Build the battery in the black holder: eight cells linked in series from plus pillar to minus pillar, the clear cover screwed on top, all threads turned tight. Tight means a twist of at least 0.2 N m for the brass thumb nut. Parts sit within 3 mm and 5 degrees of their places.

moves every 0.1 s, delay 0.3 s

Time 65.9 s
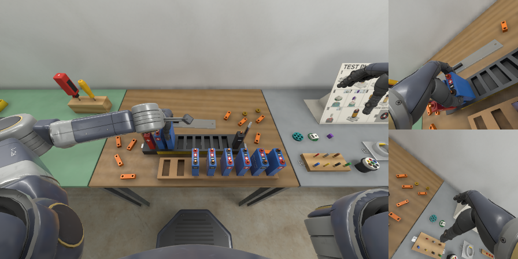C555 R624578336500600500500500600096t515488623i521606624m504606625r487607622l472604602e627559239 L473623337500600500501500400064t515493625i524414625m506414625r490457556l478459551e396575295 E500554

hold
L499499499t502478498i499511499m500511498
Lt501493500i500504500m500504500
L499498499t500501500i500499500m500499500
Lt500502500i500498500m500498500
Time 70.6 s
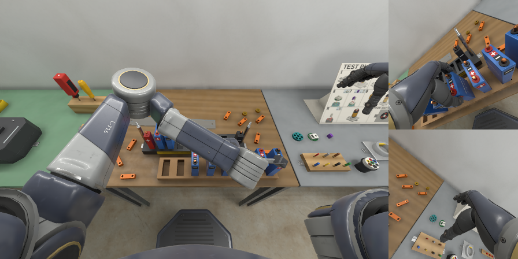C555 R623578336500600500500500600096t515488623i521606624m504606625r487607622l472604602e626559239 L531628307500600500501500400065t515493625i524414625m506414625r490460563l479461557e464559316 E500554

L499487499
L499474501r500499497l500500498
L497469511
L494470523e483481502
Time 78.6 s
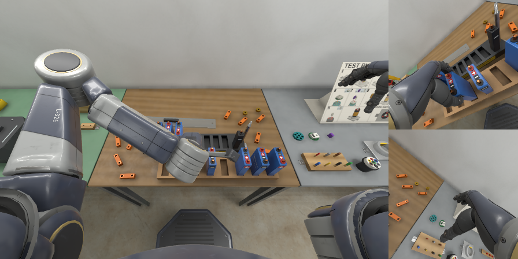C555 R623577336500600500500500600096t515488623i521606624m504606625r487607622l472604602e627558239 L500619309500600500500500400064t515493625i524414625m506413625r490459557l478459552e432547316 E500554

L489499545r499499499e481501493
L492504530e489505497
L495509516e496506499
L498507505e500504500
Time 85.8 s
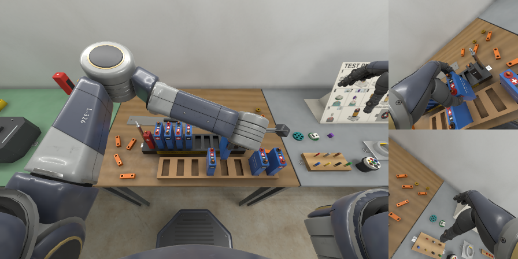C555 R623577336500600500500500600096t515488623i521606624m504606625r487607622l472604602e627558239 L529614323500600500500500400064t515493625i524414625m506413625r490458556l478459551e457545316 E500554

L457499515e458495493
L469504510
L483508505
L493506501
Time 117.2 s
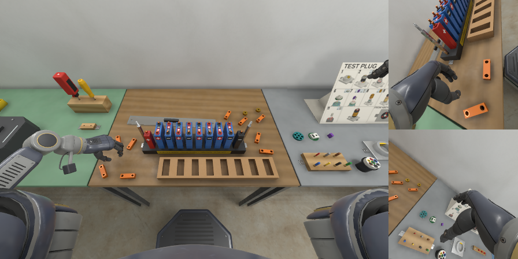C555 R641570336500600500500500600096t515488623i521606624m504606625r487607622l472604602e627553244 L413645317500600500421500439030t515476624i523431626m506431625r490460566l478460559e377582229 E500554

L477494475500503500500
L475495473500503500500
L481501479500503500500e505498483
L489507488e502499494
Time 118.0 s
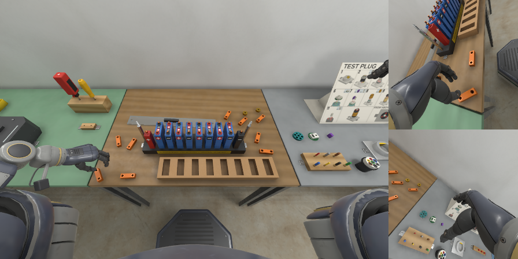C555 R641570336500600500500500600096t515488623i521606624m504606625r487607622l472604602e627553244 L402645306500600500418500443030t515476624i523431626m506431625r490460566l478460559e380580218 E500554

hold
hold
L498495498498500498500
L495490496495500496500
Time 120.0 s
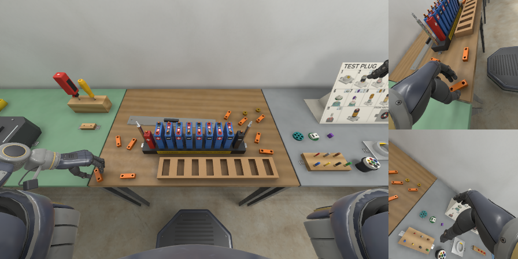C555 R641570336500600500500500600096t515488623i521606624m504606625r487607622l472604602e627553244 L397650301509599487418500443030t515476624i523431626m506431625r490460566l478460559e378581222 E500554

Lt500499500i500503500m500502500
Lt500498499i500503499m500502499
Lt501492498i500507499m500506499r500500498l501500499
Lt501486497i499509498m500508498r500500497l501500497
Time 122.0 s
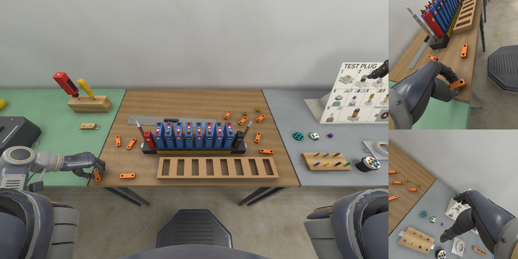C555 R641570336500600500500500600096t515488623i521606624m504606625r487607622l472604602e627553244 L397653301509599488418500443013t515468624i524441625m506439625r490459557l478459552e394608224 E500554

L500467499500493501500
L500457499500489501500
L508454504500486500500
L519458509500485500500
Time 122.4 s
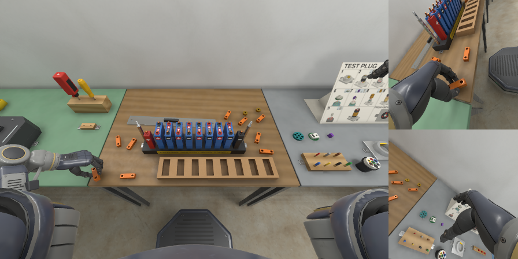C555 R641570336500600500500500600096t515488623i521606624m504606625r487607622l472604602e627553244 L397647300509599488420500440013t515468624i524441625m506439625r490458556l478458551e400615227 E500554

L529465514501485500500e498500504
L535471517501485500500e499501507
L539476519500485499500e499502512
L540480520500485499500e498502516
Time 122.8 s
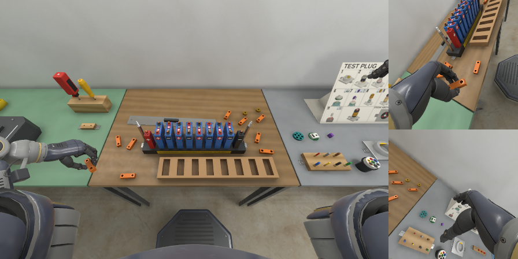C555 R641569336500600500500500600096t515488623i521606624m504606625r487607622l472604602e627553244 L402629304510599490435499424013t515468624i524441625m506439625r490458556l478458551e398614227 E500554

L541482520500486499500e496500520
L541483520501486500500e494498524
L541483520501486500500e489493529
L541483520500486499500e485486535
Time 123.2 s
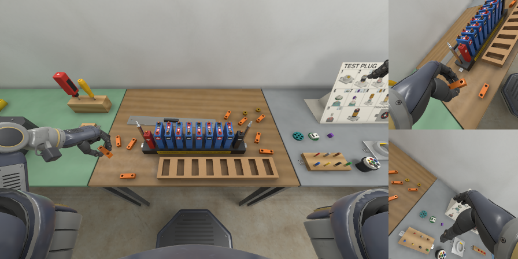C555 R641570336500600500500500600096t515488623i521606624m504606625r487607622l472604602e627553244 L419619312512599493453500412013t515468624i524441625m506439625r490458556l478458551e397614232 E500554

L541484520500486498500e487484542
L541485521500486498500
L541488520500485499500
L539492519500484499500
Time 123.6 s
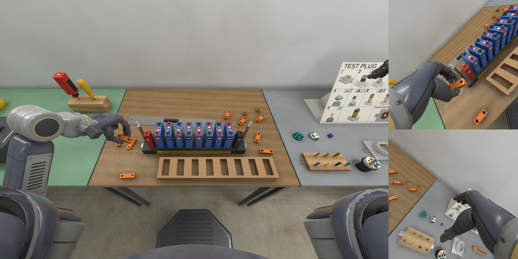C555 R641570336500600500500500600096t515488623i521606624m504606625r487607622l472604602e627553244 L438611322513599496472500404013t515468624i524441625m506439625r490458556l478458551e392611245 E500554

L529503513500487498500
L513516505501491499500
L502517499501495499500
hold
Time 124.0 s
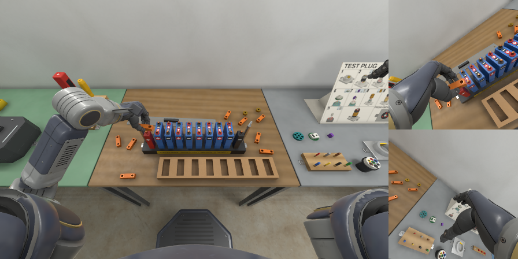C555 R641570336500600500500500600096t515488623i521606624m504606625r487607622l472604602e627553243 L453607330515599498491500400013t515468624i524441625m506439625r490458556l478458551e392604268 E500554

L498501499
hold
hold
hold
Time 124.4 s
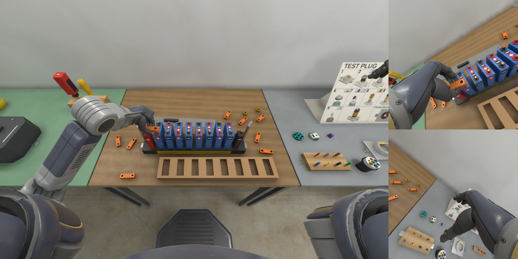C555 R641569336500600500500500600096t515488623i521606624m504606625r487607622l472604602e627553244 L457612331516599500500500400013t515468624i524441625m506439625r490458556l478458551e395607268 E500554

hold
L498500498
hold
hold
Li498508497m500507497r500499500
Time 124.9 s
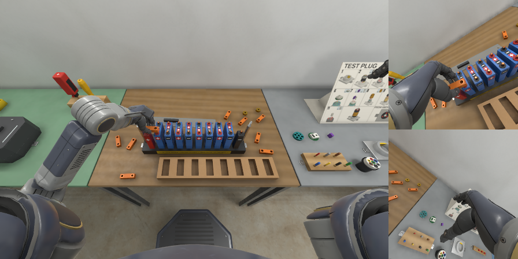C555 R641570336500600500500500600096t515488623i521606624m504606625r487607622l472604602e627553243 L457613331516599500499500400013t515468624i524441625m506439625r490458556l478458551e395607268 E500554

L499500499500498500500e498496503
L499500500500496500500e499497504
L499500500500496500500
L499500500500496500500
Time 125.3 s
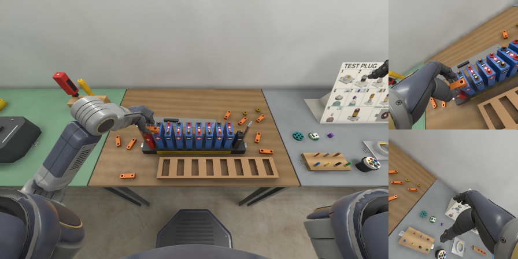C555 R641570336500600500500500600096t515488623i521606624m504606625r487607622l472604602e627553243 L457613331516599500499500400013t515468624i524441625m506439625r490458556l478458551e395608268 E500554

hold
L499501499
L499504498
L499506499
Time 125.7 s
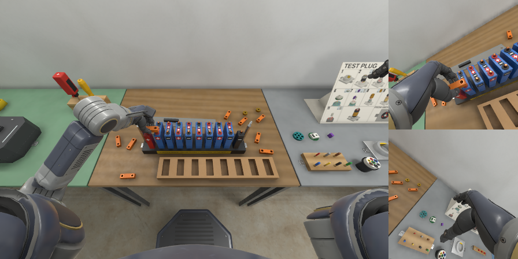C555 R641569336500600500500500600096t515488623i521606624m504606625r487607622l472604602e627553243 L457613332516599501505500400013t515469624i524441625m506440625r490457556l478458551e395607269 E500554

L499508499
L499509499
hold
L499501499
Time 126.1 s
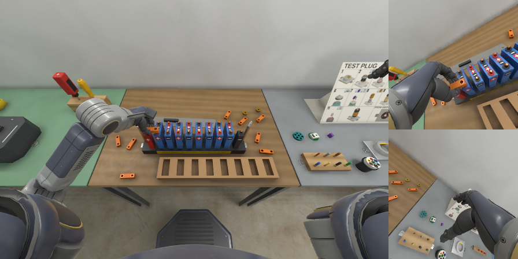C555 R641569336500600500500500600096t515488623i521606624m504606625r487607622l472604602e627553243 L457615332516599501506500400013t515469624i524441625m506440625r490457556l478458551e396608268 E500554

hold
hold
Lt501493498i499504499m500503499
L499499499t500501500i500501500m500501500
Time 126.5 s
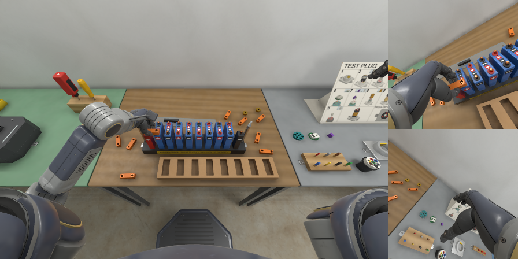C555 R641569336500600500500500600096t515488623i521606624m504606625r487607622l472604602e627553244 L457617332516599501506500400013t515469624i524441625m506440625r490457556l478458551e396610266 E500554

Lt500501500i500498500m500498500
Lt500502500i500497500m500497500
Lt500503500i500496500m500496500
L499497499t500499500i500501500m500500499
L499488499500501500500t500504500i500493500m500494500r500502502l500501502
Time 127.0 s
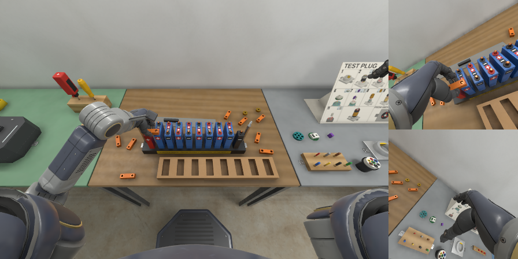C555 R641569336500600500500500600096t515488623i521606624m504606625r487607622l472604602e627553244 L457617332516599501506500400017t515471624i524439626m507438625r490457556l478458551e396609266 E500554

L499476499500504500500r500501504l500501503
L499465499501509501500r500503505e490476521
L497460500502514502500r500501506l501502504e487472519
L489469501502517502500
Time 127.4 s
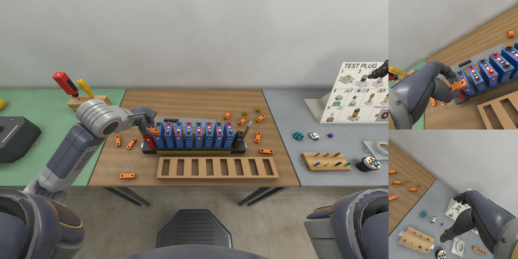C555 R641569336500600500500500600096t515488623i521606624m504606625r487607622l472604602e627553244 L456613332516599501505500400023t515473624i524435626m507434625r490458557l478459552e396608267 E500554

L479482503502517502500r500499503l501501503
L470495504503517502500r500500502
L465505505502517502500r500500502l500500502
L461512507502517502500
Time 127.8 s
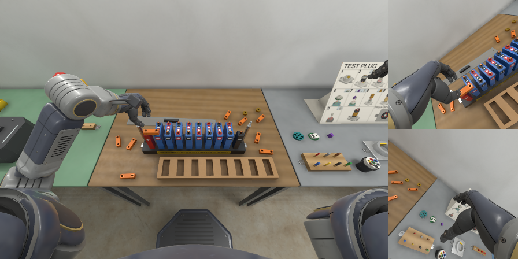C555 R641570336500600500500500600096t515488623i521606624m504606625r487607622l472604602e627553243 L453599332513599500483502401030t515475624i524431626m507431625r490460564l479461557e391599274 E500554

L458516508502517502500
L457520508502517503500e497505480
L456522508502518503500
L457523507501518503500
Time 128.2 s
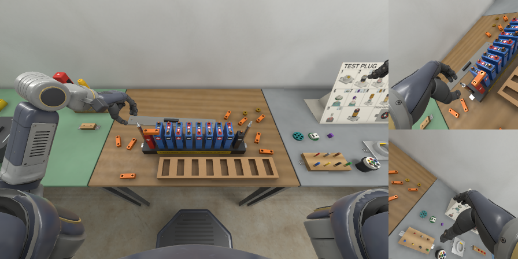C555 R641570336500600500500500600096t515488623i521606624m504606625r487607622l472604602e627553243 L438602335510599500459504409030t515476624i524431626m507431625r490460566l478461559e388601264 E500554

L460524506501517503500
L464526506501517503500
L468529505501518502500
L475533504501518503500
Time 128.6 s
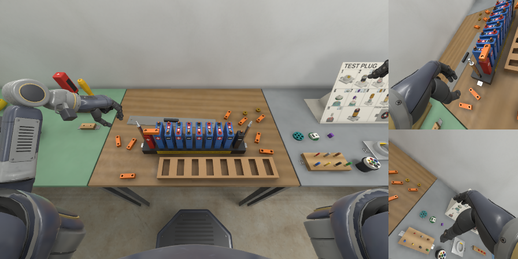C555 R641569336500600500500500600096t515488623i521606624m504606625r487607622l472604602e627553244 L419612339507600500436504423030t515476624i524431626m507431625r490460566l478461559e388603257 E500554

L483538503501517503500e501499506
L491542501501517503500
L497543500501516502500
L500538499500512502500
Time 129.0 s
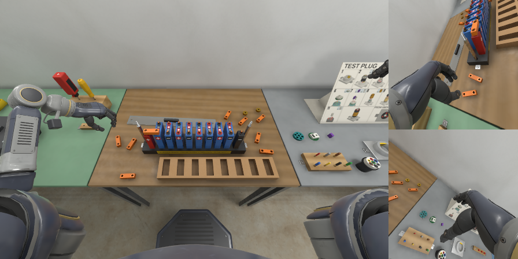C555 R641569336500600500500500600096t515488623i521606624m504606625r487607622l472604602e627553243 L407626342503600500418502442030t515476624i524431626m507431625r490460566l478461559e388602258 E500554

L500528499500508502500
L500515499
hold
hold
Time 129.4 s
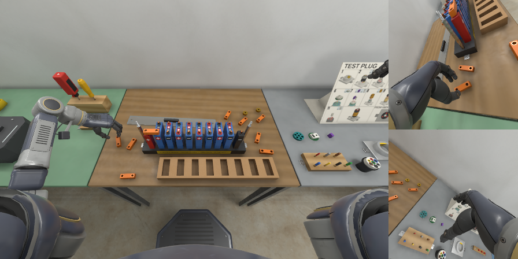C555 R641569336500600500500500600096t515488623i521606624m504606625r487607622l472604602e627553243 L405643342500600499408500460030t515476624i524431626m507431625r490460566l478461559e390604261 E500554

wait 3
L500499500
hold
L500499499
L500499499
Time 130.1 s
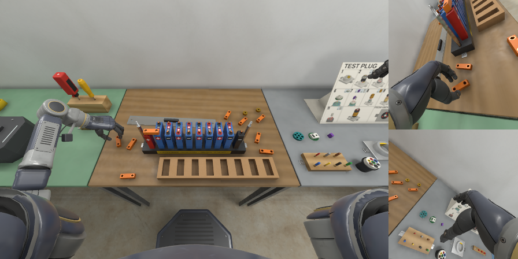C555 R641569336500600500500500600096t515488623i521606624m504606625r487607622l472604602e627553243 L405645342500600500408500462030t515476624i524431626m507431625r490460566l478461559e391605261 E500554

hold
L500501499
L500508499
L501516499501500499500
L501518499
L500515499t500496500i500505500m500504500e502502499
L500508499t500488500i500512500m500512500
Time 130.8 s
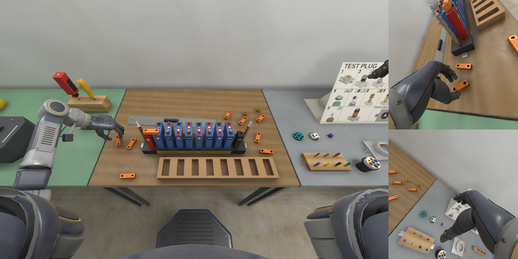C555 R641569336500600500500500600096t515488623i521606624m504606625r487607622l472604602e627553243 L405647342500600500408500462030t515476624i524431626m507431625r490460566l478461559e391606261 E500554

L499503499t501496499i500502499m500502499
Lt500499500i500503500m500502500
Lt500498499i500503499m500502499
L500500499t501492498i499507499m499506499r500500498l501499499
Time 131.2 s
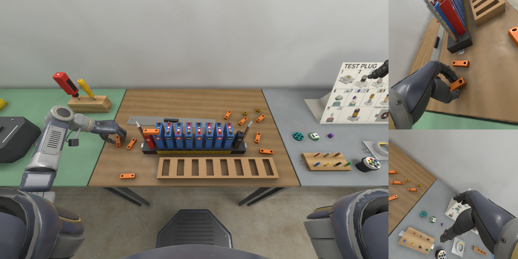C555 R641570336500600500500500600096t515488623i521606624m504606625r487607622l472604602e627553243 L406653342501600500408501462021t515472624i524435626m507435625r490460566l478461559e393607260 E500554

Lt501487497i499508498m499508498r500500497l501500497
Lt502486496i499507498
Li499507498m500506498r500500497l501500497
Lr500500497
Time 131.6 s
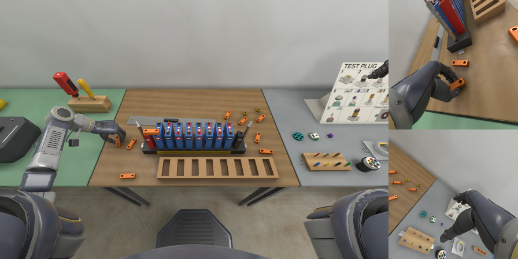C555 R641570336500600500500500600096t515488623i521606624m504606625r487607622l472604602e627553243 L406653342501600500408501462015t515469624i524439625m506439625r490460566l479461559e393608260 E500554

Lt501487496l501499498
Lr500500497l500500498
hold
Lr500499497l500500498
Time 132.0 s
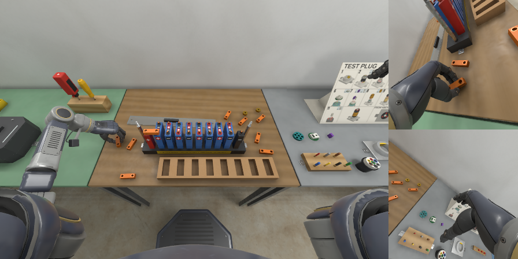C555 R641570336500600500500500600096t515488623i521606624m504606625r487607622l472604602e627553243 L406653342501600500408501462014t515468624i524440625m506440625r490460561l479461555e393608260 E500554

L500500499
hold
Lr500499498l500499499
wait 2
L500487499500498500500r499499499l500499499
L500472499500495500500
L499459499500490500500
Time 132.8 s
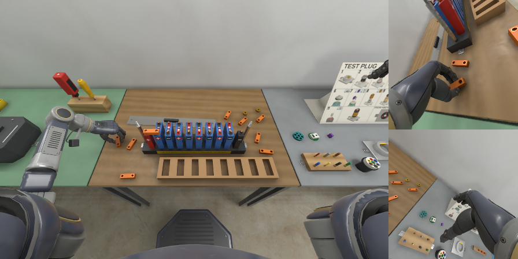C555 R641570336500600500500500600096t515488623i521606624m504606625r487607622l472604602e627553243 L406653342501600500408501462013t515468624i524440625m506440625r490458556l479459551e393608260 E500554

L499452499500487500500e490490495
L501448499500486500500e489488496
L504448499500485500500e490488499
L511451499500484500500e492489500
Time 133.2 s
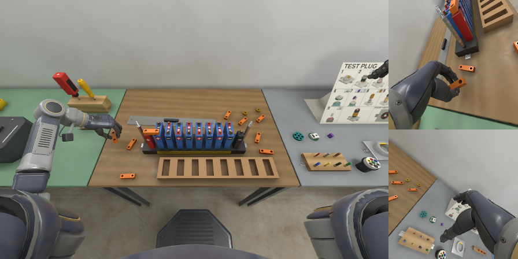C555 R641570336500600500500500600096t515488623i521606624m504606625r487607622l472604602e627553243 L406640342500600500412501452014t515468624i524440625m506439625r490458556l478459551e391606259 E500554

L519455499500483500500e494490503
L529461499500482499500e496492506
L538468500500482499500
L544475500500483500500
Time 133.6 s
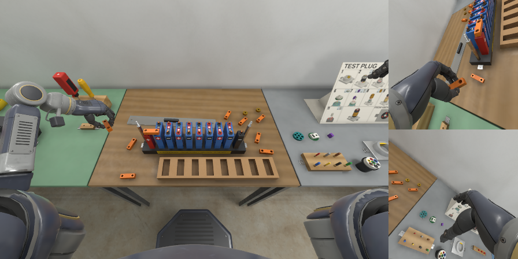C555 R641569336500600500500500600096t515488623i521606624m504606625r487607622l472604602e627553243 L409618342500600501426500433014t515468624i524440625m506439625r490458556l478459551e387601258 E500554

L548480500500484499500
L550485500500485499500
L550487500499485500500e504488530
L550489499499485499500e508485535
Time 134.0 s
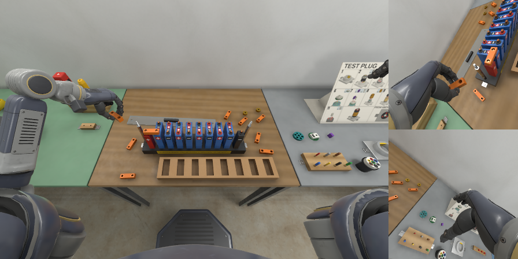C555 R641569336500600500500500600096t515488623i521606624m504606625r487607622l472604602e627553244 L426605342499600501445500416014t515468624i524440625m506439625r490458556l478459551e386598262 E500554

L550490499500485499500e514485540
L549494500500484499500e520487542
L546500500500482499500e525488541
L535514499500482500500
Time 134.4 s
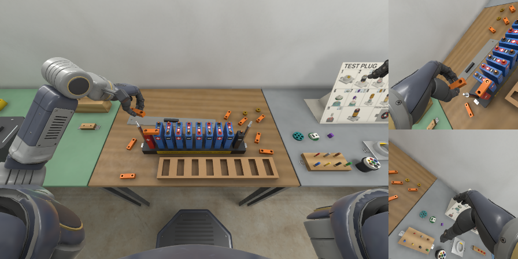C555 R641569336500600500500500600096t515488623i521606624m504606625r487607622l472604602e627553243 L446600342500600500463500407014t515468624i524440625m506439625r490458556l478459551e388594275 E500554

L522527499500484500500
L509531499500488499500
L501527498500493499500
L498515498501497500500
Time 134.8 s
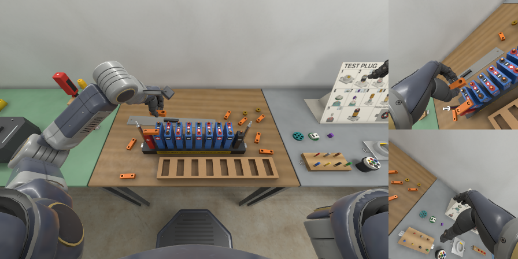C555 R641570336500600500500500600096t515488623i521606624m504606625r487607622l472604602e626553243 L466603343500600500490500401013t515468624i524440625m506439625r490458556l478459551e398589291 E500554

L499505499501499500500
hold
hold
L498499500500498500500
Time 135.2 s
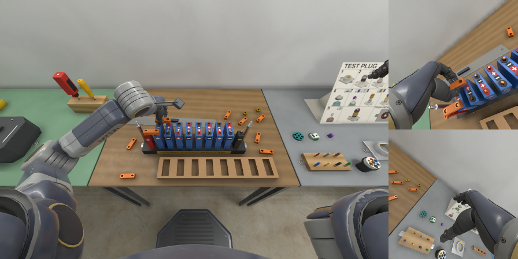C555 R641569336500600500500500600096t515488623i521606624m504606625r487607622l472604602e627553243 L468613343500600501499501400013t515468624i524440625m506439625r490458556l478459551e401596290 E500554

L497499501500497500500
L498500500
L499501499
L499503499
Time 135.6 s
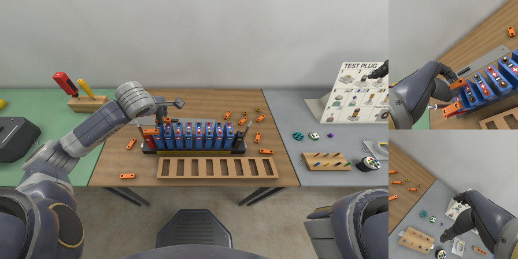C555 R641570336500600500500500600096t515488623i521606624m504606625r487607622l472604602e627553243 L468613343500600500502500400013t515468624i524440625m506439625r490458556l478459551e401596290 E500554

L499506499e498500498
L499508499
L499508499
L499506499
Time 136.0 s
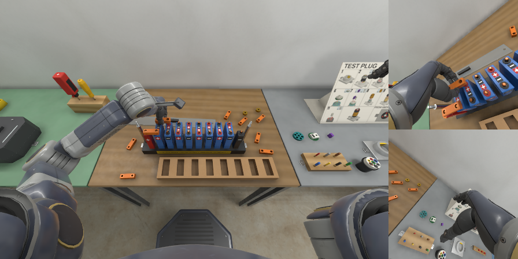C555 R641570336500600500500500600096t515488623i521606624m504606625r487607622l472604602e627553243 L467614343500600500502500400013t515468624i524440625m506439625r490458556l478459551e402596290 E500554

hold
hold
L499499499t500490498i499505499m500505498r500499500
Lt500497499i500502499m500502499r500499500
